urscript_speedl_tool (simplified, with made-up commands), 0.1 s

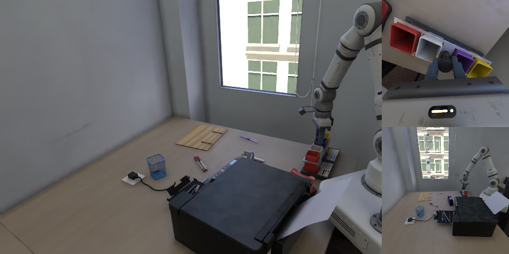R 533 660 1145, 0 100 0, 11 0 99, 29. Base. Camera 785, -4 43 90, 100 9 0

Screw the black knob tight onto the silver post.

speedl(in_tool([0.000, 0.000, 0.000, 0.01, 0.01, 2.10]), a=5)
rq_move(198)
set_base([0.000, 0.000, 0.00])
